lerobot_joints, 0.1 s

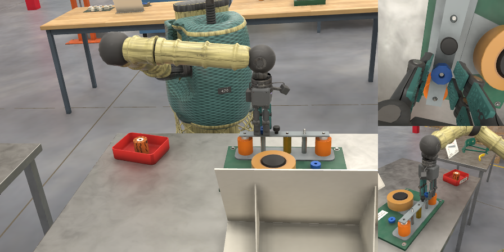R joints 119 28 73 98 -65 -84 2, 724 -17 100, 0 0 -100, 89 -46 0, 36. Torso joints 461. Camera 1928 -448 754, -89 14 -44, 20 97 -10
{"j1.pos": 118.9, "j2.pos": 28.1, "j3.pos": 72.8, "j4.pos": 98.3, "j5.pos": -65.3, "j6.pos": -84.2, "j7.pos": 2.5, "grip.pos": 32, "t1.pos": 460.6}

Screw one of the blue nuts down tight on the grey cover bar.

{"j1.pos": 118.9, "j2.pos": 28.1, "j3.pos": 72.7, "j4.pos": 98.2, "j5.pos": -65.2, "j6.pos": -84.2, "j7.pos": 2.8, "grip.pos": 39, "t1.pos": 460.6}
